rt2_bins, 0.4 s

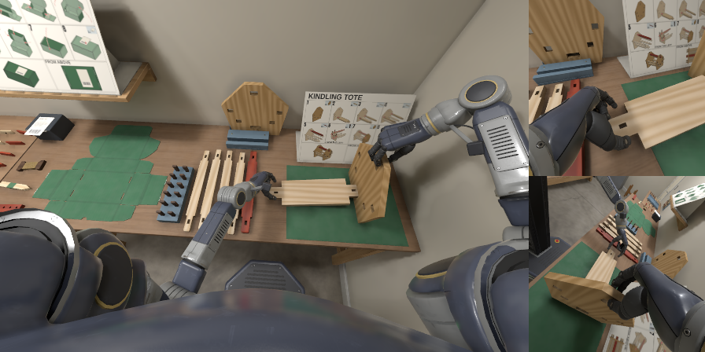R 447 -330 1128, 1 -9 -100, -1 100 -9, 12, tips 16 32 124, 25 59 125, 7 59 124, -10 42 56, -22 42 51. L 442 -14 906, 1 -58 -82, -100 -2 0, 42, tips 15 -8 125, 15 -85 125, 6 -44 74, -10 -40 66, -21 -39 59. Base. Head 4 60. Camera 97 4 1605, 50 3 -87, 6 -100 0

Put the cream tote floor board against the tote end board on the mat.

0 128 128 128 128 128 128 254 128 128 128 128 128 128 128 128 128 128 128 128 128 128 128 127 128 122 128 128 128 143 128 128 128 128 128 128 128 128 128 128 128 128 128 128 128 128 128 128 128 128
